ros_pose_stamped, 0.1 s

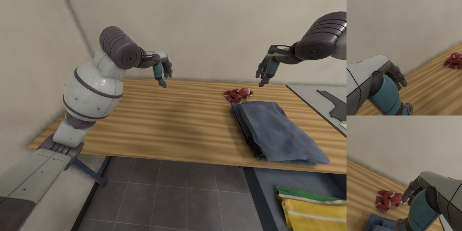R 790 -374 1060, 17 -4 -98, 96 -19 18, 45, tips 22 25 153, 30 91 154, 6 91 154. L 737 86 1065, 25 -26 -93, -93 20 -31, 45, tips 22 -25 153, 30 -91 155, 5 -91 155. Base. Head 5 45. Camera 231 8 1329, 71 6 -70, 9 -100 0
right_pose: {position: {x: 0.7903, y: -0.3740, z: 1.0599}, orientation: {x: 0.771, y: 0.631, z: 0.055, w: 0.071}}
right_gripper: {position: 0.0454}
right_thumb: {thumb_x: 0.0218, thumb_y: 0.0250, thumb_z: 0.1530}
right_index: {index_x: 0.0297, index_y: 0.0909, index_z: 0.1541}
right_middle: {middle_x: 0.0059, middle_y: 0.0908, middle_z: 0.1541}
left_pose: {position: {x: 0.7370, y: 0.0857, z: 1.0654}, orientation: {x: -0.607, y: 0.774, z: -0.182, w: 0.020}}
left_gripper: {position: 0.0453}
left_thumb: {thumb_x: 0.0217, thumb_y: -0.0253, thumb_z: 0.1529}
left_index: {index_x: 0.0297, index_y: -0.0908, index_z: 0.1547}
left_middle: {middle_x: 0.0055, middle_y: -0.0911, middle_z: 0.1548}
base: {forward: 0.0000, left: 0.0000, turn_left: 0.000}
head: {pan: 0.087, tilt: 0.785}

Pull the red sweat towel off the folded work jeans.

right_pose: {position: {x: 0.7940, y: -0.3744, z: 1.0564}, orientation: {x: 0.771, y: 0.631, z: 0.054, w: 0.070}}
right_gripper: {position: 0.0455}
right_thumb: {thumb_x: 0.0217, thumb_y: 0.0246, thumb_z: 0.1527}
right_index: {index_x: 0.0296, index_y: 0.0909, index_z: 0.1546}
left_pose: {position: {x: 0.7408, y: 0.0853, z: 1.0623}, orientation: {x: -0.608, y: 0.773, z: -0.182, w: 0.018}}
left_gripper: {position: 0.0455}
left_thumb: {thumb_x: 0.0215, thumb_y: -0.0246, thumb_z: 0.1532}
left_index: {index_x: 0.0300, index_y: -0.0913, index_z: 0.1544}
left_middle: {middle_x: 0.0058, middle_y: -0.0906, middle_z: 0.1547}
base: {forward: -0.0010, left: 0.0000, turn_left: 0.000}
